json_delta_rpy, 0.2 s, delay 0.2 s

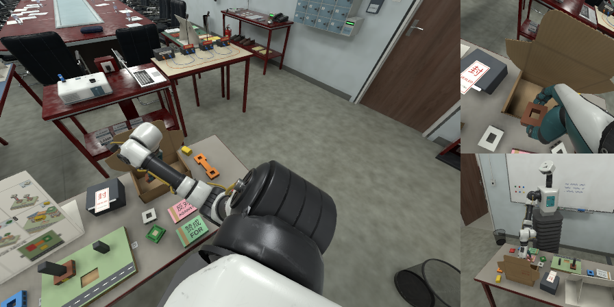R 493 -308 145, -14 35 -93, 74 -59 -33, 44, tips 15 18 124, 23 77 125, 7 78 125, -10 43 56, -22 41 51. Base. Head -65 48. Camera 27 -73 729, 28 -60 -75, -90 -43 0

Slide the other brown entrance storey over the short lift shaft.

{"arm": {"position": {"x": 12.4, "y": 19.6, "z": 1.3}, "rotation": {"roll": 1.8, "pitch": -0.6, "yaw": 7.8}, "grip": 0.31}}
